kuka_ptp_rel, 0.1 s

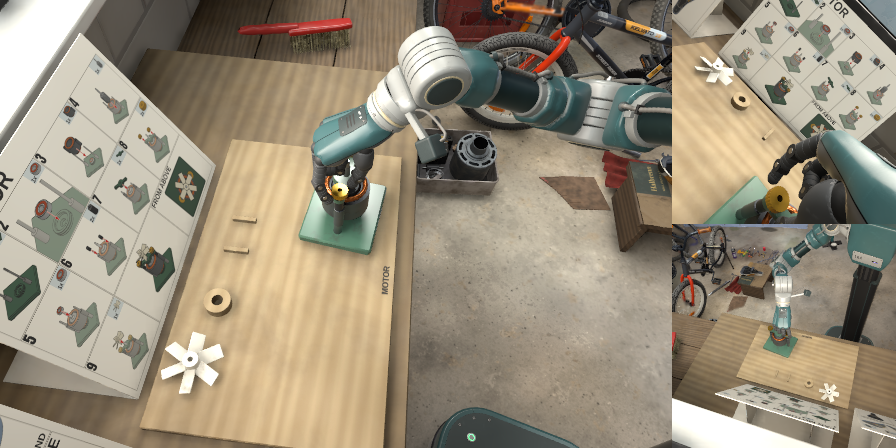R joints 27 42 -24 117 47 -82 12, 515 -154 139, 0 0 -100, 89 45 0, 12, tips 2 28 125, 28 65 126, 6 45 69, -10 41 62, -22 41 57. Torso joints 766. Camera 365 280 721, 19 -53 -83, -93 -37 3

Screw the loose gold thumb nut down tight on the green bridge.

GRIP(0.2)
SET_thumb({thumb_x 3.3, thumb_y 3.1, thumb_z -0.4})
SET_index({index_x -2.1, index_y -3.3, index_z -1.0})
